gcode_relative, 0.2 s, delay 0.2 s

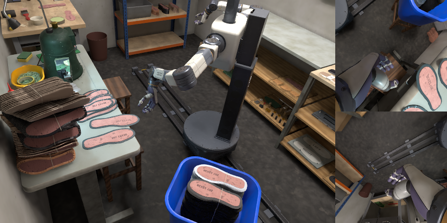R 446 -571 885, 91 -26 -31, -30 8 -95, 21, tips 15 29 124, 21 65 126, 4 65 126, -13 66 122, -28 67 109. L 324 550 736, 38 82 -43, 56 16 81, 39, tips 15 -20 124, 21 -74 125, 4 -74 125, -13 -75 122, -28 -76 109. Base. Camera -267 1540 1706, 30 -70 -65, -89 -45 6

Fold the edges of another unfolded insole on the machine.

T1 G91 G1 X0.0 Y0.0 Z0.0 A0.0 B0.0 C0.0 S21.3
T2 G91 G1 X-4.9 Y23.5 Z7.5 A5.4 B-8.9 C6.6 S39.1
